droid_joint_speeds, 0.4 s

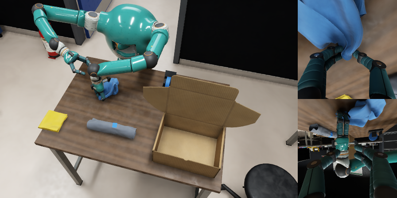R joints 126 103 -95 128 -22 23 28, 476 -122 163, 31 87 -38, -94 34 0, 34, tips 0 -26 146, 12 25 147, -12 25 147. L joints 128 35 -86 79 -77 84 118, 537 -28 17, 0 0 -100, 67 74 0, 24, tips 0 22 145, 12 -18 146, -12 -19 146. Torso joints 350. Base. Camera 1321 470 1184, -58 -15 -80, -25 97 1

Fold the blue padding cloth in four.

[0.00, 0.00, 0.00, 0.00, 0.00, 0.00, 0.00, 0.73, 0.000, 0.000, 0.000, 0.000, 0.000, 0.000, 0.000, 0.000, 0.000, 0.00, 0.01, 0.00, 0.01, 0.00, 0.00, 0.00, 1.00, 0.000, -0.069, -0.028, 0.000, 0.062, -0.019, 0.000, 0.058, -0.020, 0.000, 0.000, 0.000, 0.000]
